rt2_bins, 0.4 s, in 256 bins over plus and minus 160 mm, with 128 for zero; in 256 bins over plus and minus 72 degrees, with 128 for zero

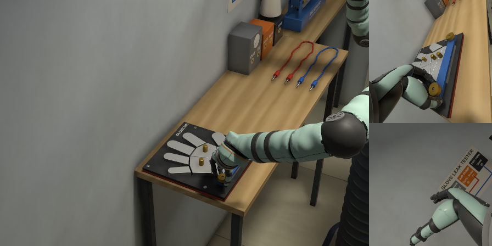R 479 -73 482, 58 79 17, 81 -59 -5, 81, tips 13 -10 103, 18 89 104, 3 89 105. L 439 434 47, -1 0 -100, -80 60 1, 33, tips 12 -16 105, 20 -62 105, 5 -62 105. Base. Camera -44 1471 1096, 40 -69 -60, -87 -49 -2

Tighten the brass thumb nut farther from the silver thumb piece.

0 128 128 128 128 128 128 0 128 128 128 128 128 128 128 128 128 128 128 128 128 128 125 230 128 123 128 128 131 128 128 132 128 128 128 128
